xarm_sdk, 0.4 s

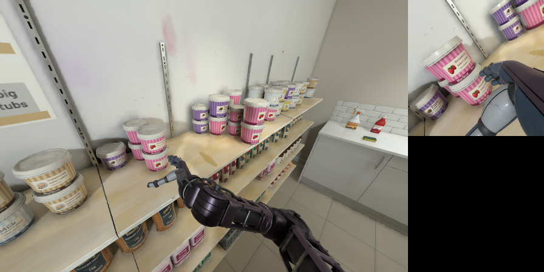R 483 51 1397, 41 88 -22, 91 -42 0, 81, tips 13 -19 98, 18 98 99, 3 99 100, -11 99 97, -24 96 80. Base. Head -11 28. Camera 141 -20 1687, 87 -17 -47, -19 -98 0
arm.set_servo_cartesian([482.8, 50.6, 1396.7, 178.9, -77.1, 66.2])
arm.set_gripper_position(850)
arm.move_thumb(12.8, -19.1, 98.3)
arm.move_index(18.2, 98.2, 99.0)
arm.move_middle(3.3, 98.9, 100.2)
arm.move_ring(-10.7, 99.4, 97.2)
arm.move_little(-23.7, 96.2, 79.6)
base.move(0.0, 0.0, 0.0)
head.move(-11.0, 28.0)

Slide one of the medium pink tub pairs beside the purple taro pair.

arm.set_servo_cartesian([523.1, 29.6, 1382.7, 179.4, -77.1, 57.3])
arm.move_thumb(12.7, -19.5, 98.8)
arm.move_index(18.3, 98.3, 99.0)
arm.move_middle(3.3, 98.5, 100.1)
arm.move_ring(-10.7, 99.4, 97.3)
arm.move_little(-23.8, 96.6, 79.2)
base.move(0.0, 0.1, 0.0)
head.move(-10.8, 27.9)
